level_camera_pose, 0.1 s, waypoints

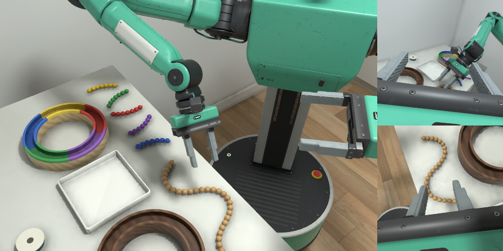R 32 679 560, 23 78 -58, -93 -1 -38, 44. L 207 447 458, -97 7 23, 23 -2 97, 110. Camera 835, -1 71 71, 100 1 0
R508670390523578442407499462044 L552612364403507523523498597110

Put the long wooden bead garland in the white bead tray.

R518684390527578444409500458044
